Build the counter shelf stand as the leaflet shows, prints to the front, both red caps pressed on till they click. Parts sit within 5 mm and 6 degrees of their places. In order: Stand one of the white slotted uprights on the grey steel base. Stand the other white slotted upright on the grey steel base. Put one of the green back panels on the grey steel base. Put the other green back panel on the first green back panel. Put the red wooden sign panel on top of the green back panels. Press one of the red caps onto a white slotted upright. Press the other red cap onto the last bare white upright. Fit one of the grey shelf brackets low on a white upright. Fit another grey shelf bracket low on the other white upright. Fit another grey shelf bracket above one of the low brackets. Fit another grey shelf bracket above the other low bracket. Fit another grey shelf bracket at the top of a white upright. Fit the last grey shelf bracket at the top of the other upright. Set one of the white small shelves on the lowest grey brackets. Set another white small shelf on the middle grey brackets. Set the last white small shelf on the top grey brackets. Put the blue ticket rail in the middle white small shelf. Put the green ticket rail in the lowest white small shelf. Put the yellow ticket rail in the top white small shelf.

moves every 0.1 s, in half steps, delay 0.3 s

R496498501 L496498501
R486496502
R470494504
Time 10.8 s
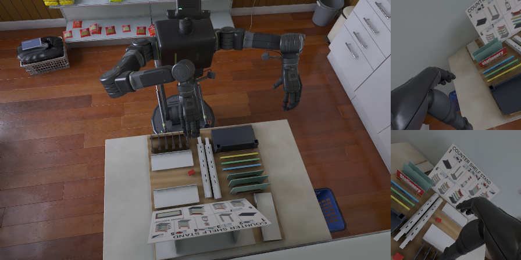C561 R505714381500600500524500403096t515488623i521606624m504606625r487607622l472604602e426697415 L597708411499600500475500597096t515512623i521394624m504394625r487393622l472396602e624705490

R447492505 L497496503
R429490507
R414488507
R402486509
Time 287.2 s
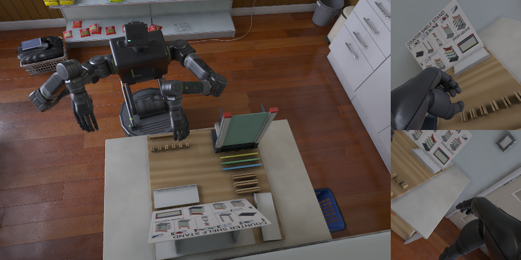C561 R397734396500600500532500405096t515488623i521606624m504606625r487607622l472604602e334740424 L486754380503598482472518594016t515469624i521438626m504438625r488437622l473435609e532748456

L502532390490510495500e445506474
L508532396488512496500e448510477
L510536404489512497500e447514480
L512538420489512499500
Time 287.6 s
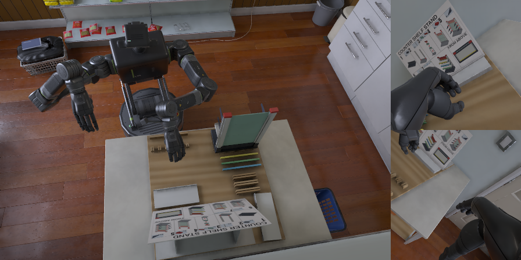C561 R397734396500600500532500405096t515488623i521606624m504606625r487607622l472604602e334740424 L484760357506597478476523594016t515469624i521438626m504438625r488437622l473435609e520748450

L513536437489510499500
L511534456
L510528473496504499500
L507516489
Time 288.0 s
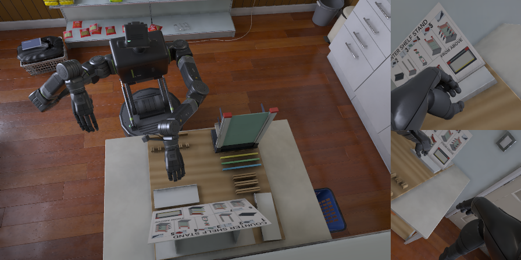C561 R397734396500600500532500405096t515488623i521606624m504606625r487607622l472604602e334740424 L485768340506596472484529594016t515469624i521438626m504438625r488437622l473435609e510750446

hold
hold
hold
hold
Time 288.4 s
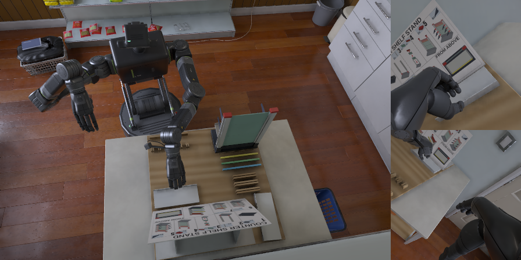C561 R397734396500600500532500405096t515488623i521606624m504606625r487607622l472604602e334740424 L486772336505595470486530594016t515469624i521438626m504438625r488437622l473435609e507752445

L503500503
L506500504
hold
hold
hold
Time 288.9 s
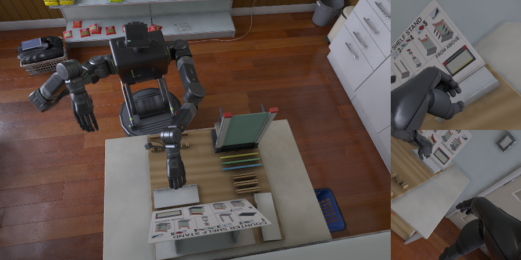C561 R397734396500600500532500405096t515488623i521606624m504606625r487607622l472604602e334740424 L486772336505595470486530594016t515469624i521438626m504438625r488437622l473435609e508752445

L501504502499500503500
L502512499
L503524497
L503528495
L503526497
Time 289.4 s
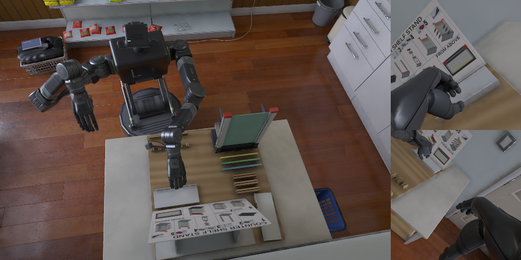C561 R397734396500600500532500405096t515488623i521606624m504606625r487607622l472604602e334740424 L486773336505595470486531594016t515469624i521438626m504438625r488437622l473435609e508753446

L502518499
L501510502
L501504502
hold
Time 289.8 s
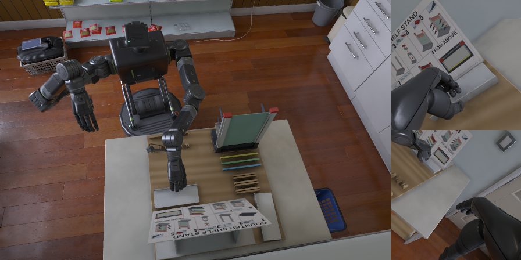C561 R397734396500600500532500405096t515488623i521606624m504606625r487607622l472604602e334740424 L487778334504595470486531594016t515469624i521438626m504438625r488437622l473435609e508756445

hold
hold
Lt500495500i500506500m500504500r500505500l500505500
hold
